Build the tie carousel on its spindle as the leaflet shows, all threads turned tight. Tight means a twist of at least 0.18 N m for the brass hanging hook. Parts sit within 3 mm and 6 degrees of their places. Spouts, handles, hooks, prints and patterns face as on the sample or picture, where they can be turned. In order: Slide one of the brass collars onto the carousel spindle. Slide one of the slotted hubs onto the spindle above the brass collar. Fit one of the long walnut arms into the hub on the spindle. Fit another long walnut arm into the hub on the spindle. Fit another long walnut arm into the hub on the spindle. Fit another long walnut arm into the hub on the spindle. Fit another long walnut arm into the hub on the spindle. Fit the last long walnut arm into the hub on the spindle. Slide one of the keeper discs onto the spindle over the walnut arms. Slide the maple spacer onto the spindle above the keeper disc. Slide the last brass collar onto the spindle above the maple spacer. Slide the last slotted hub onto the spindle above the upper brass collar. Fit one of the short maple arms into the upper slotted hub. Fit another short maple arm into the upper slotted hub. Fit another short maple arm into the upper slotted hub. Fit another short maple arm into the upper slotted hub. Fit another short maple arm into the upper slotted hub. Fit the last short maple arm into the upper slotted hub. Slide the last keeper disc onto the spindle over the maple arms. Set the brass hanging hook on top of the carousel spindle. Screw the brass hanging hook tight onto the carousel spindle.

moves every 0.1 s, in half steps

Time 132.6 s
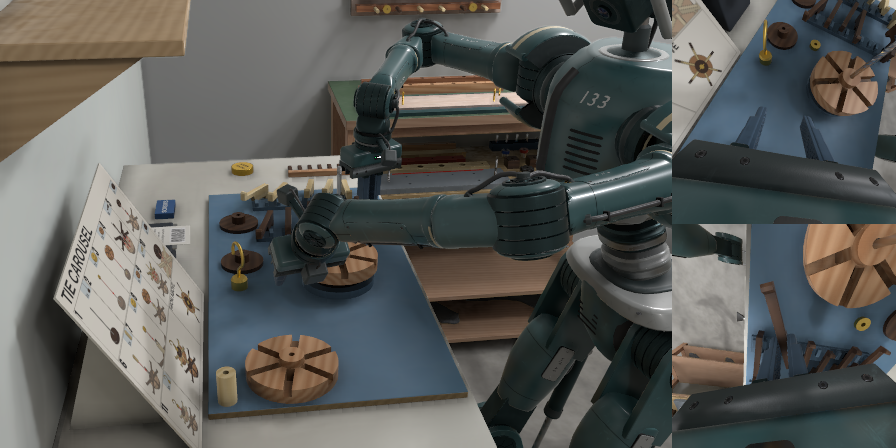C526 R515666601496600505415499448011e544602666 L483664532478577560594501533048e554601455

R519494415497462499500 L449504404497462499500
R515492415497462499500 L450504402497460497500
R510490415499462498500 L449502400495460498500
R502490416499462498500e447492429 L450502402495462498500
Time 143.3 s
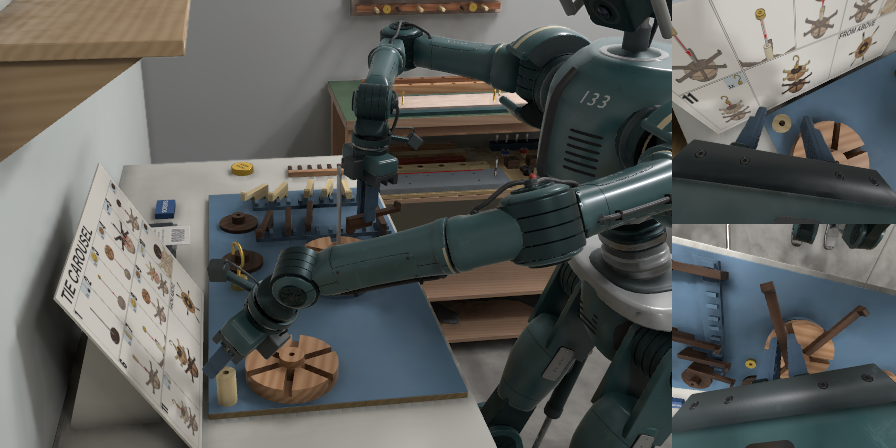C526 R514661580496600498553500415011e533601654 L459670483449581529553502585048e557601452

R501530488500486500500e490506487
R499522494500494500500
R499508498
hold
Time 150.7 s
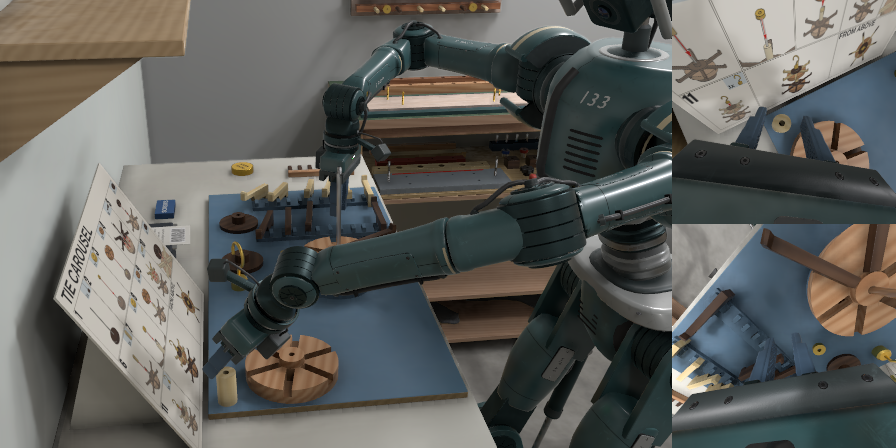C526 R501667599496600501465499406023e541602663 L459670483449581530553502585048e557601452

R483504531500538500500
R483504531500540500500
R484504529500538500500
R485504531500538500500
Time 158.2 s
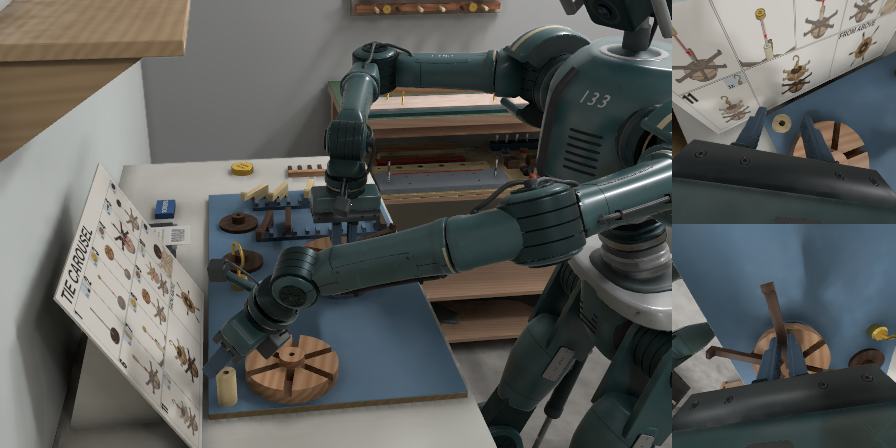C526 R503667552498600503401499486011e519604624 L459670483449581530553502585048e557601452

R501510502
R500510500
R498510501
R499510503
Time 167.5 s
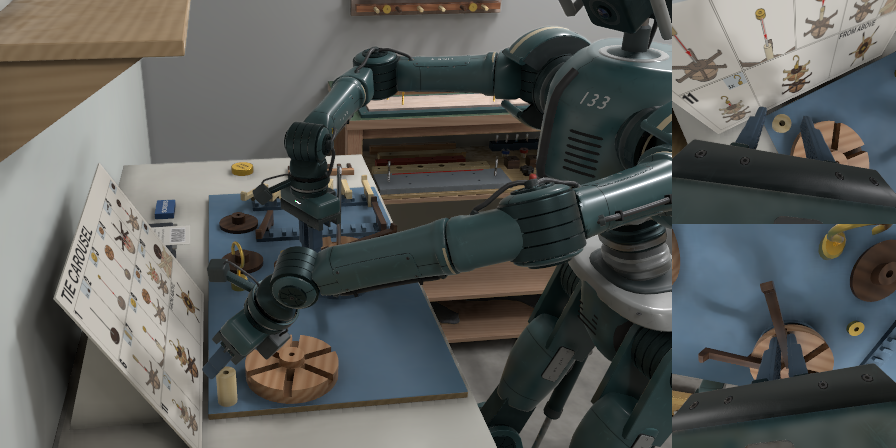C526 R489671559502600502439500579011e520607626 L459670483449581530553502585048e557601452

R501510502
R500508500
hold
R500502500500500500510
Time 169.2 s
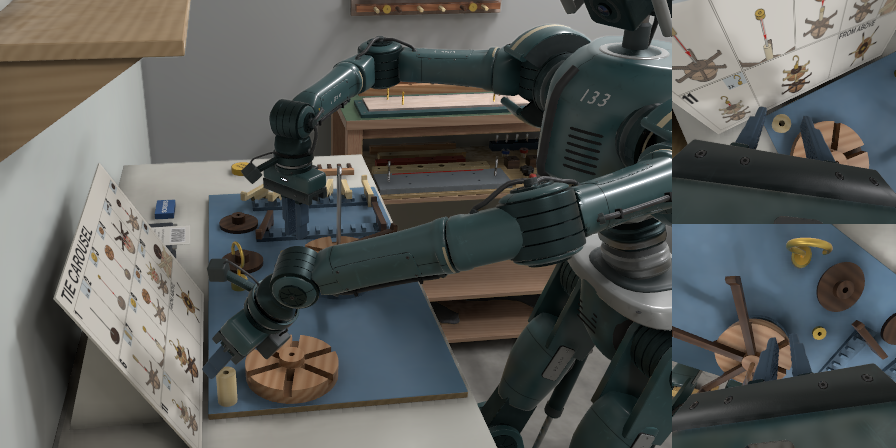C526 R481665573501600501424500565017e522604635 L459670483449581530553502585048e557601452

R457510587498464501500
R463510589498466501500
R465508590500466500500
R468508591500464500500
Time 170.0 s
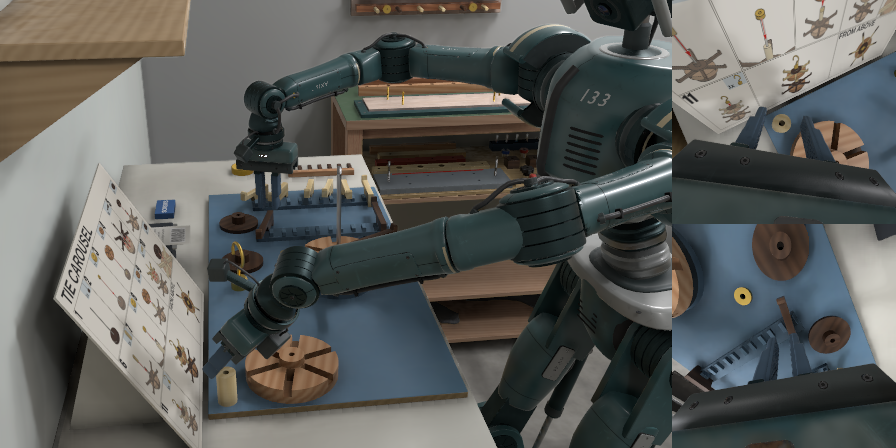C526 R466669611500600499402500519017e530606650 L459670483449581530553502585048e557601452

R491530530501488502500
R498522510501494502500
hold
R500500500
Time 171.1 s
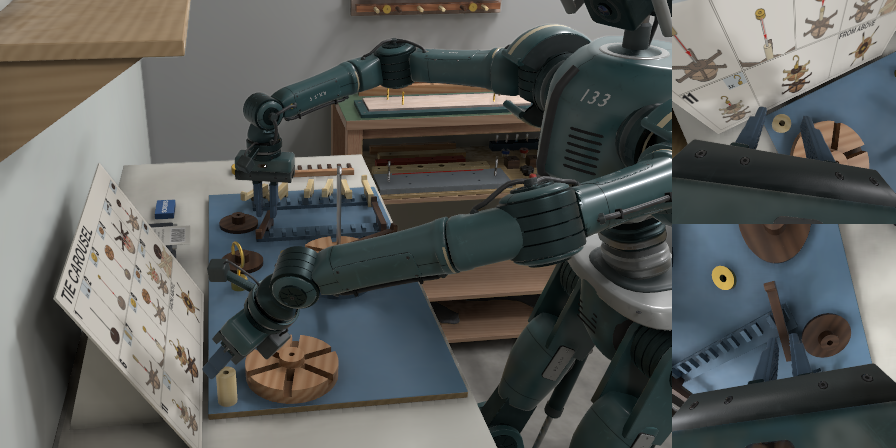C526 R465677615499600500401499514017e531608650 L459670483449581530553502585048e557601452

R500528500
R502518499
R500506500
hold
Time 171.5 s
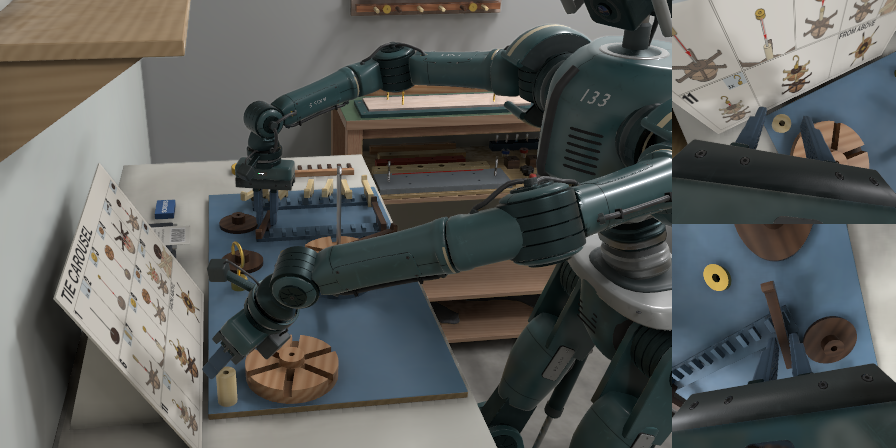C526 R465681616499600500401499514017e531610650 L459670483449581530553502585048e557601452

R500498500500500500483
hold
R500500500
hold
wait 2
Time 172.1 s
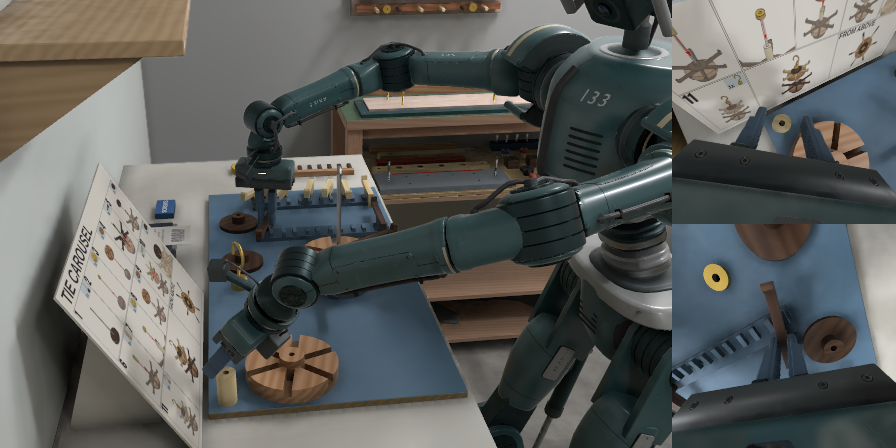C526 R465681616499600500401499514011e531610650 L459670483449581530553502585048e557601452

R500478500
R499454498500502500500e503474507
R501438493500508500500
R508438488502516499500
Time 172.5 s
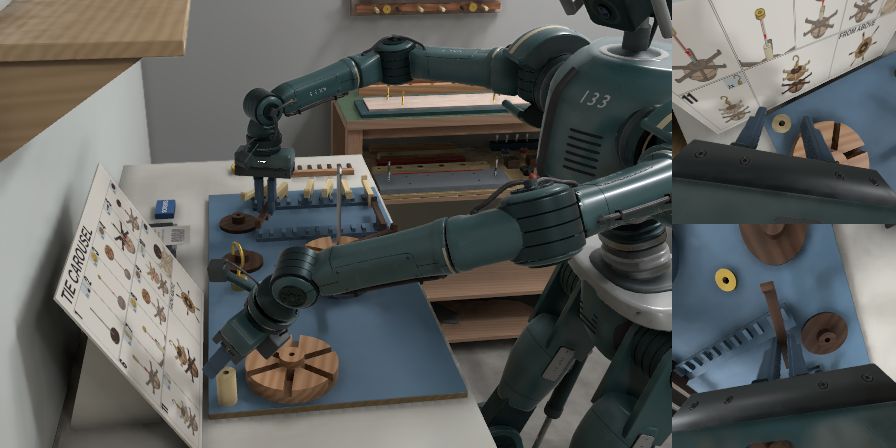C526 R465672615499600500401499516011e531606651 L459670483449581530553502585048e557601452

R511454480502526499500
R512474473500536500500
R515490469499538498500
R515496469499538498500
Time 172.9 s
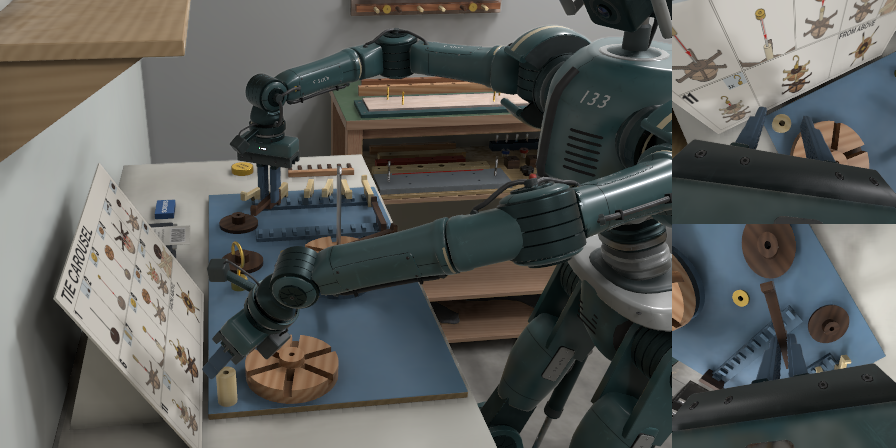C526 R468666610500600500408500539011e531604651 L459670483449581530553502585048e557601452

R516496471500538500500
R515496469500540500500
R515496469500540500500
R515496469500540500500
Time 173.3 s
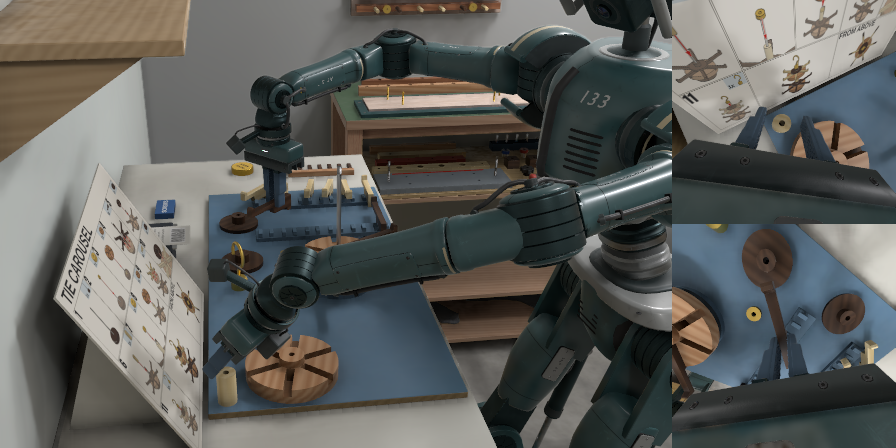C526 R471665604500600500420500560011e530603650 L459670483449581529553502585048e557601452

R516494471500538500500
R516494471500538500500
R515496469502540499500
R513496470501540497500
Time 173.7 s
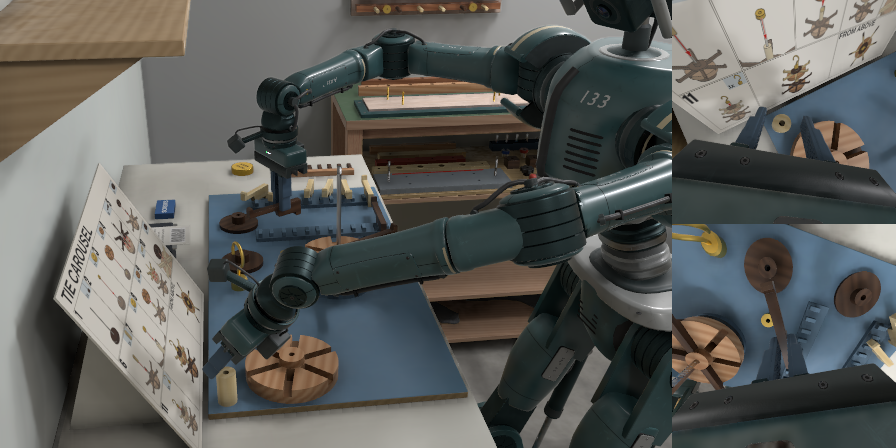C526 R474664598500600500441500581011e529603648 L459670483449581530553502585048e557601452

R515494469499538498500
R515494469500538500500
R515496469500538500500e493492490
R515496469500538500500
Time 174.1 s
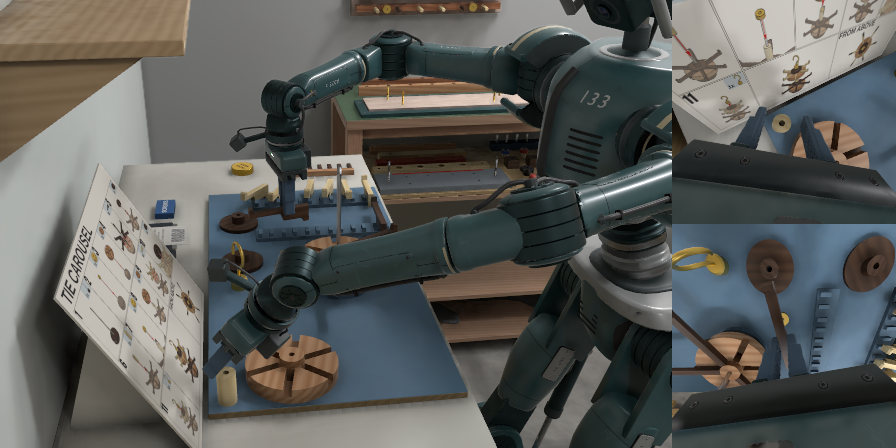C526 R478663590501600500470500595011e528603646 L459670483449581529553502585048e557601452

R516494471500540500500
R516494471500540500500
R515496469499538498500
R513496470499538498500
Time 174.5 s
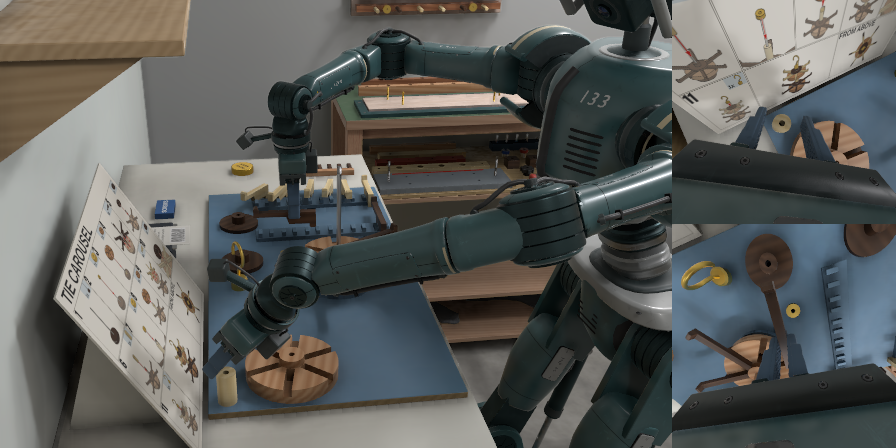C526 R481662584502600499498501600011e526602643 L459670483449581529553502585048e557601452

R515496469500540500500
R515496469500538500500
R515500469500538500500
R514506472499536498500
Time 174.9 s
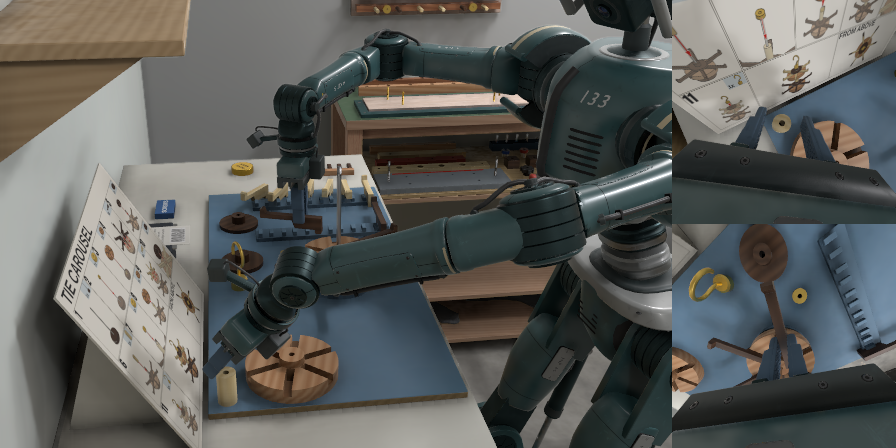C526 R484661578502600499526501596011e525602641 L459670483449581530553502585048e557601452

R513520479499526498500
R509530490500514500500
R505524496
R504510498500502500500
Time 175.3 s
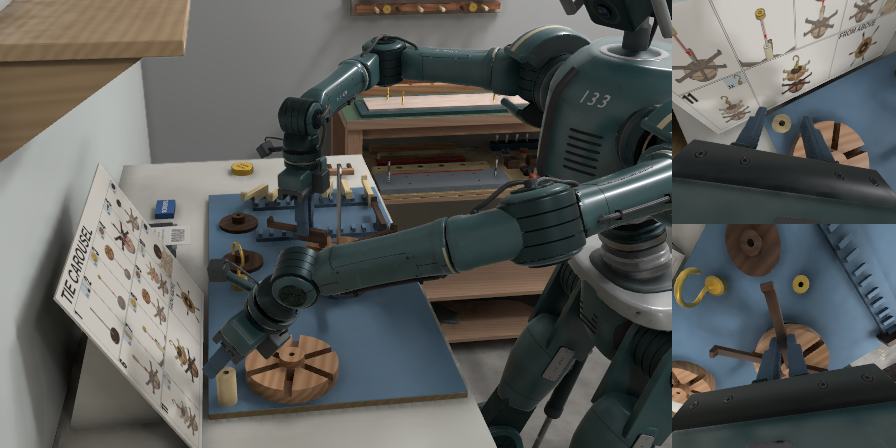C526 R486666575502600498539501592011e524604639 L459670483449581530553502585048e557601452

hold
hold
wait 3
R500500500
R502504499
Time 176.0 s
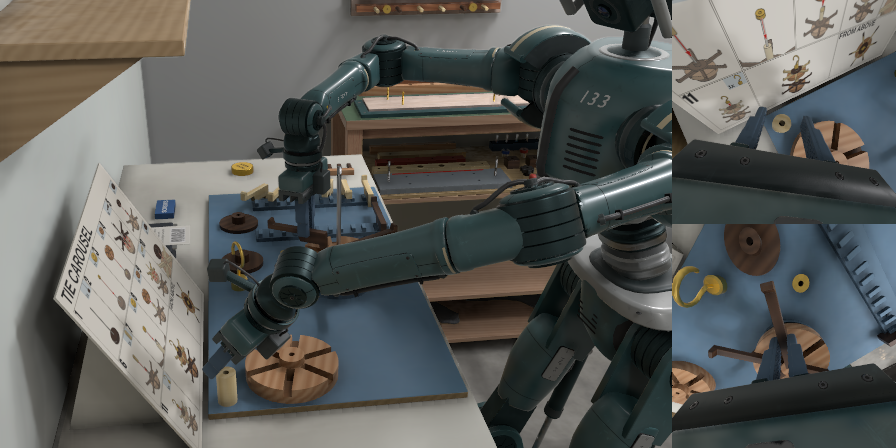C526 R486666574502600498539501592011e524604639 L459670483449581530553502585048e557601452

R504508498
R504510498
R502510499
R502510499
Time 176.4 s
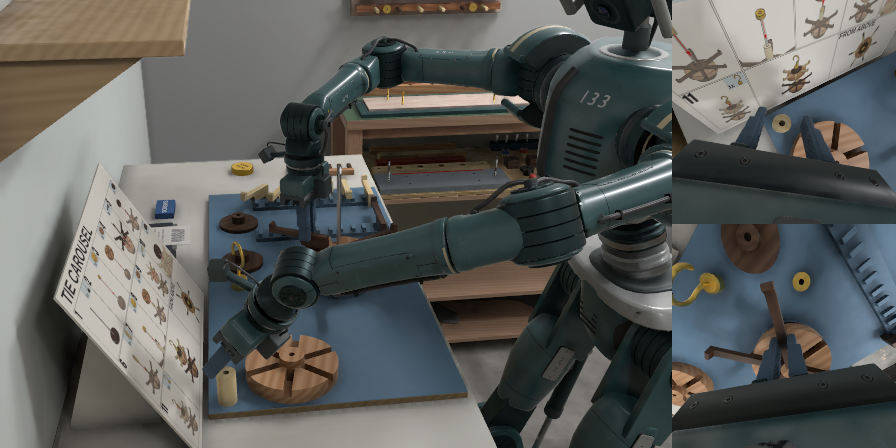C526 R487668574503600498539501592011e524605639 L459670483449581530553502585048e557601452

R502512499
R502512499
R502510499
R501508497499496498500
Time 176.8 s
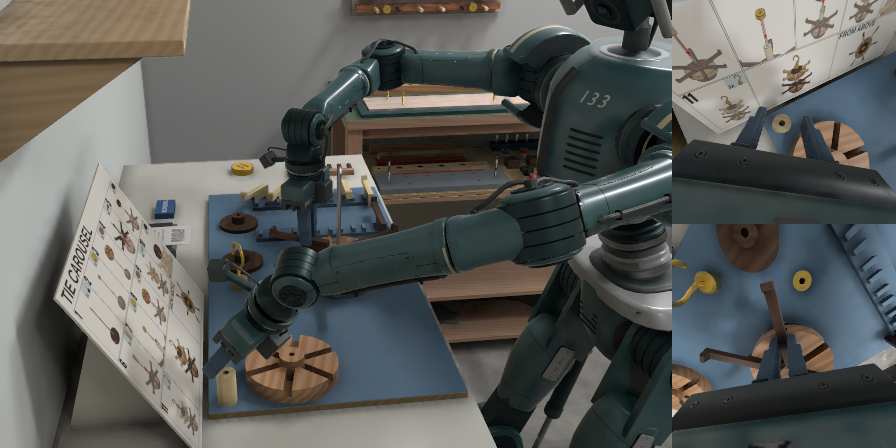C526 R487670574503600498539501592011e524606639 L459670483449581530553502585048e557601452

R499508498
R500510500500498500500
hold
R502502499
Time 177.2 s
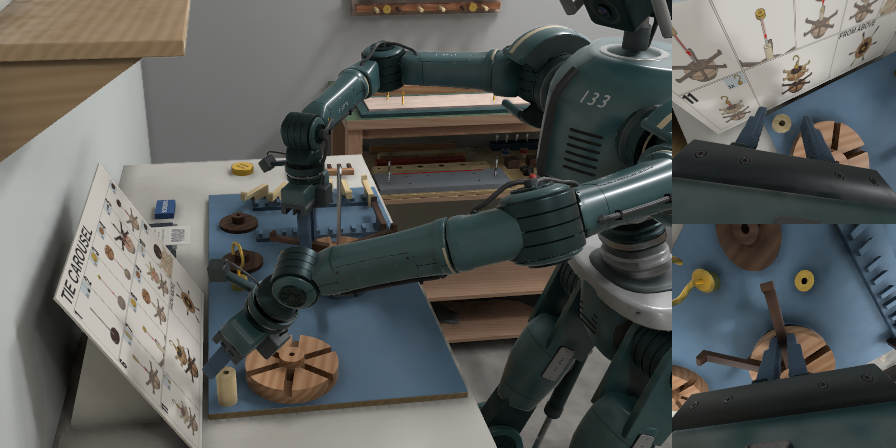C526 R487672574503600498538501593011e524607639 L459670483449581530553502585048e557601452

R500502500500500500510
R500500500500500500509
R500500500
hold
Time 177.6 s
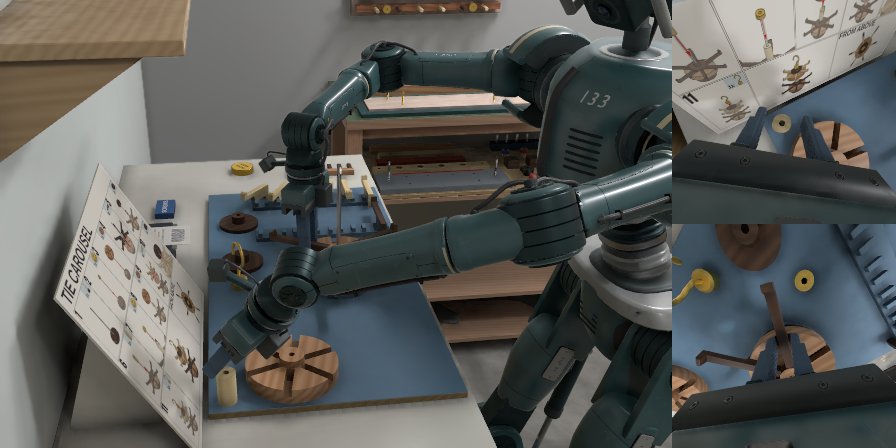C526 R487672574503600498538501593020e524607639 L459670483449581530553502585048e557601452

hold
hold
R500478500
R502458505500502500497
R510462528500514500500e512478527
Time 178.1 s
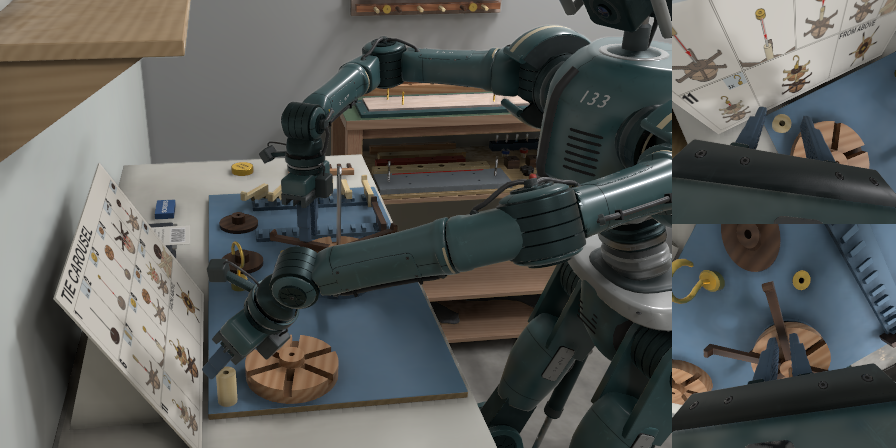C526 R488666575503600498539501592017e524605640 L459670483449581530553502585048e557601452

R521482552500530500500e527486551
R529498566500538500500e536492563
R534506568502538499500
R539510564503538501500
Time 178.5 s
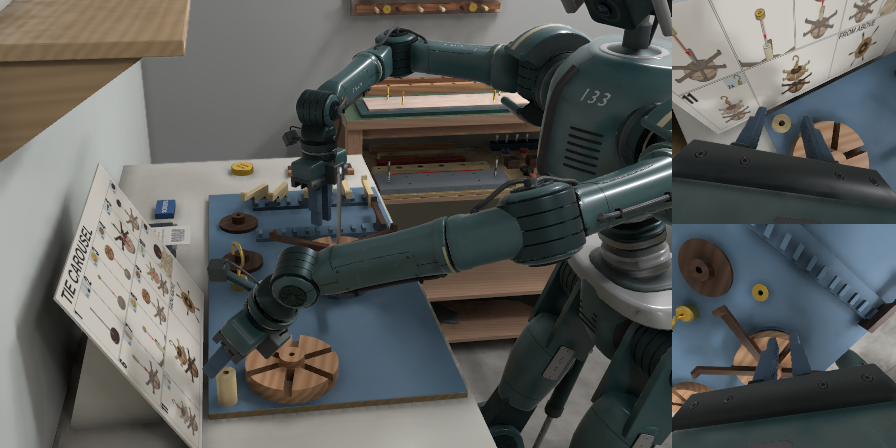C526 R494666588502600498562500578017e531603652 L459670483449581530553502585048e557601452

R542508560503538501500
R547506556500538500500
R549506557500540500500
R551506556502540499500
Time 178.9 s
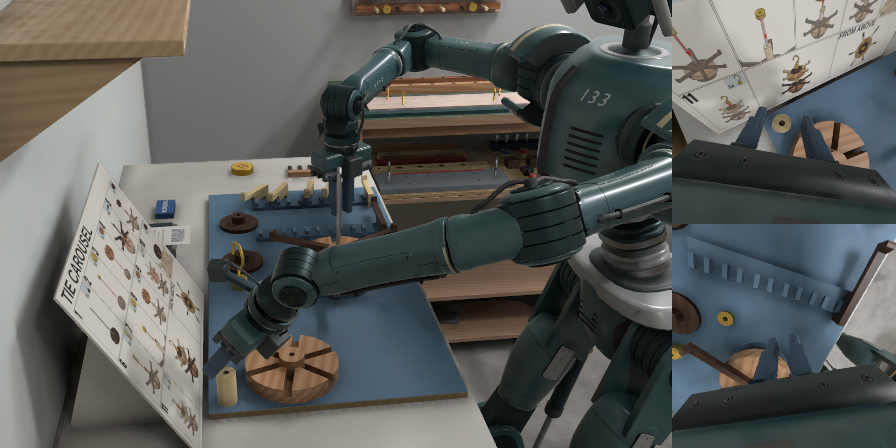C526 R504668601500600498582501557017e542603664 L459670483449581530553502585048e557601452

R555504554502538499500
R554504553502538499500
R554504553502538499500
R555506554502538499500
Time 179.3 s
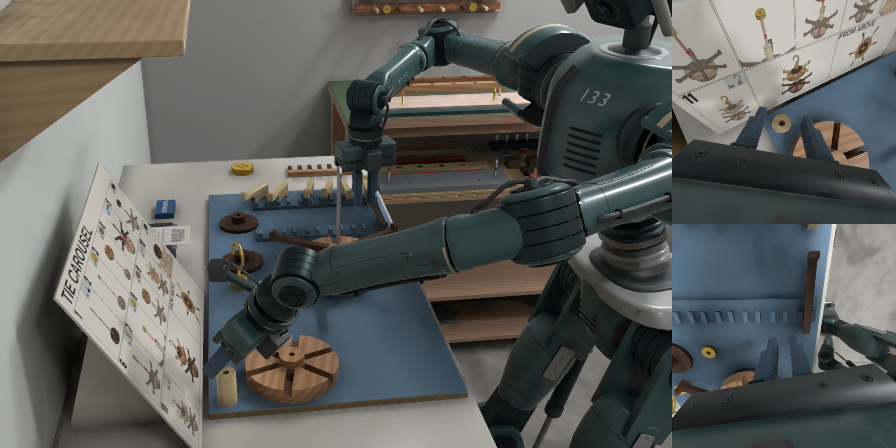C526 R516669612500600499595500532017e556603674 L459670483449581530553502585048e557601452

R551510552502536499500
R541522539502528499500
R526530524500518500500
R511524510
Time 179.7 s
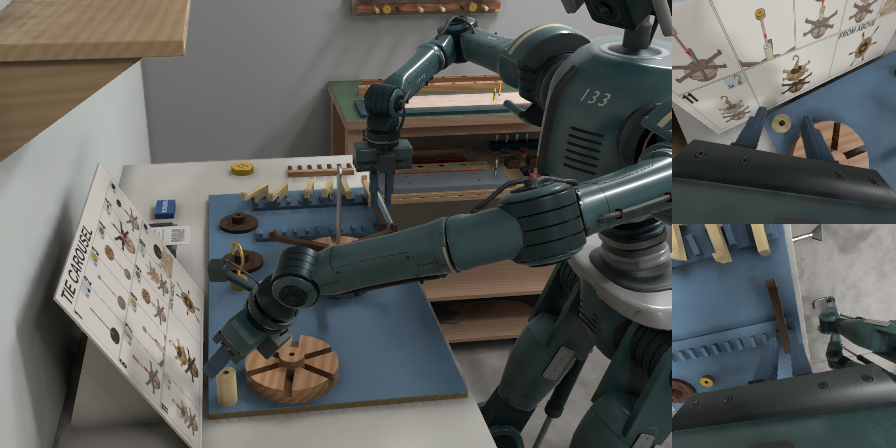C526 R523673620500600499599500514017e567603679 L459670483449581530553502585048e557601452

hold
hold
hold
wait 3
R498514501
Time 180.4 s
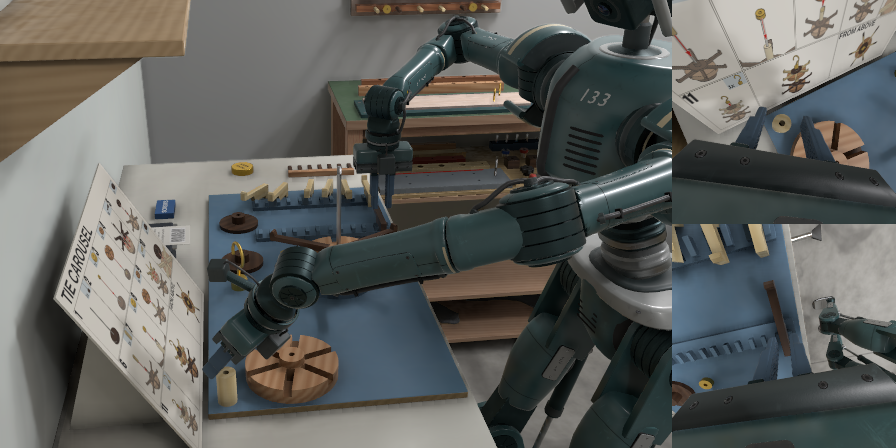C526 R523674620500600499599500514017e567603679 L459670483449581530553502585048e557601452

R497528503
R499534503
R498530501
R500518500
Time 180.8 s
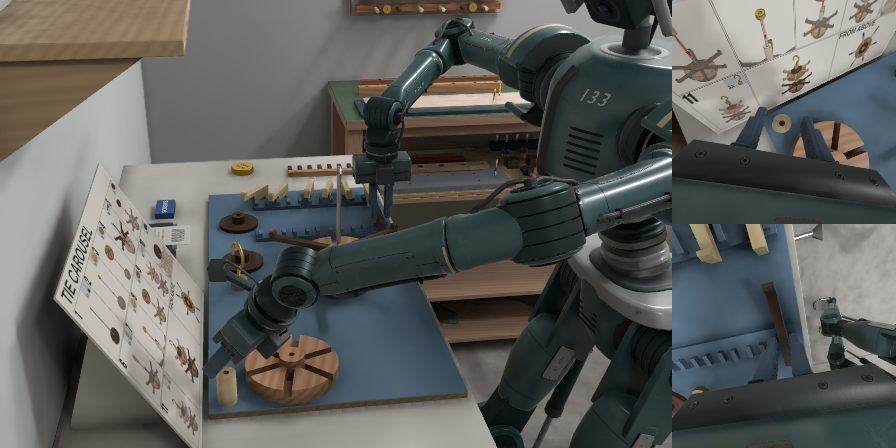C526 R523680620500600499599500514017e566604679 L459670483449581530553502585048e557601452

hold
hold
R500498500501502502483
hold
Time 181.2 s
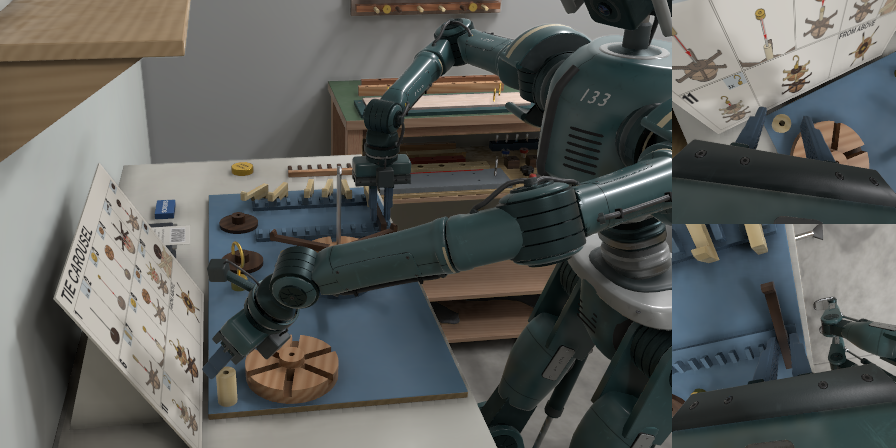C526 R523681620500600499599501513015e566604679 L459670483449581530553502585048e557601452

R500500500500500500500
hold
hold
hold
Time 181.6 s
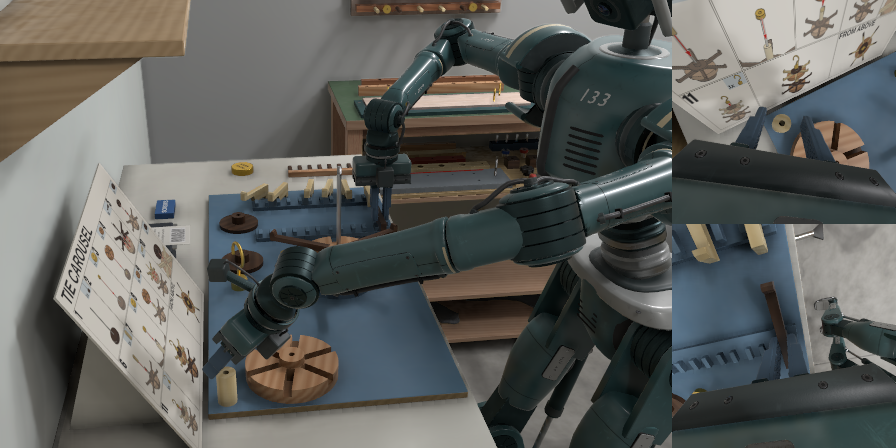C526 R523681620499600499599501513011e566604679 L459670483449581530553502585048e557601452

R500482500
R499460498
R491436491
R483428477
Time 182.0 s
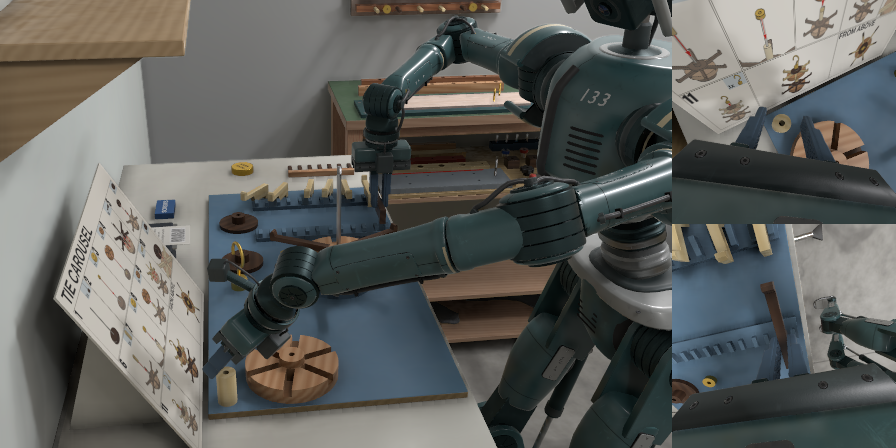C526 R522671619499600499599501513011e566603679 L459670483449581530553502585048e557601452

R467444451
R451468430497500499500e418498462
R444484418e410498450
R444484418498502501500e413496442
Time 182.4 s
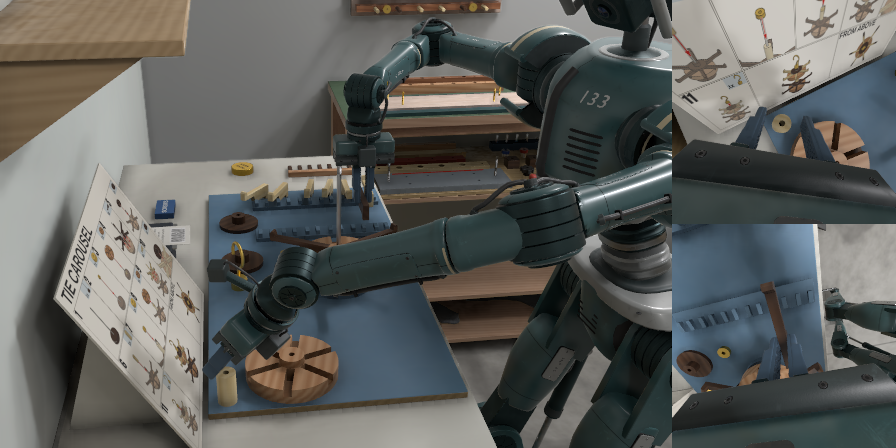C526 R512664604500600498599500513011e552603671 L459670483449581529553502585048e557601452

R446484417498502501500e420498439
R444486418496500502500e426492437
R453494429e441494441
R461502443498500501500e458504449
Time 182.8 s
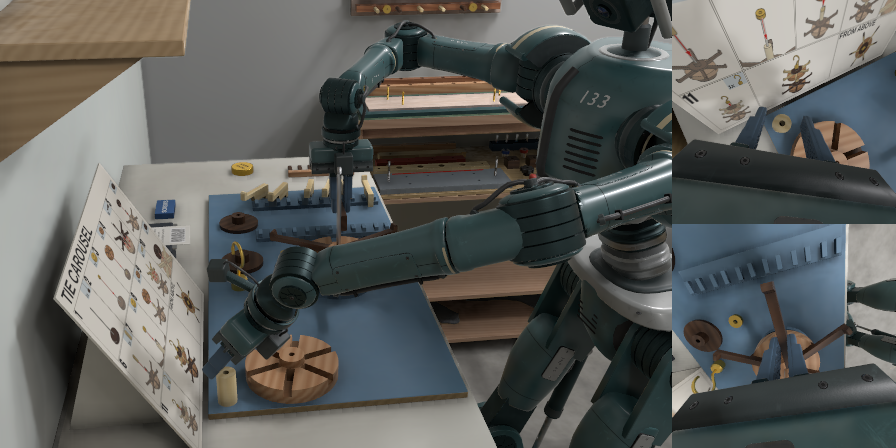C526 R501662588500600497599500513011e536601658 L459670483449581529553502585048e557601452

R478518464e472508466
R493528484e489512485
R498522496e497506497
Re503502501
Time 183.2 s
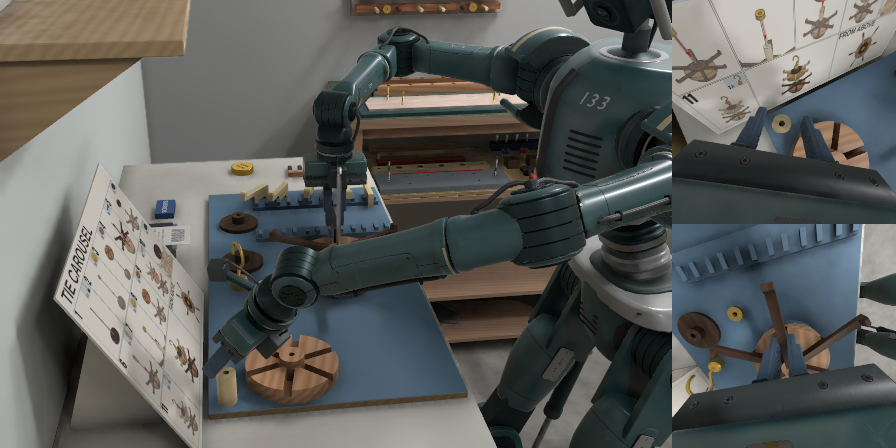C526 R499666584500600496599501513011e533603653 L459670483449581529553502585048e557601452

hold
hold
hold
hold
hold
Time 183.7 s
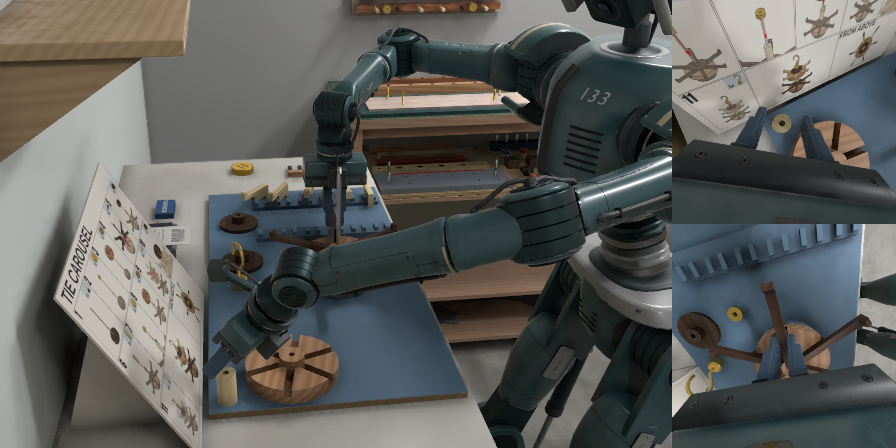C526 R499666584500600496599501513011e533603653 L459670483449581530553502585048e556600452

hold
R501500497
R500504496
R499508494
R498510496500502500500
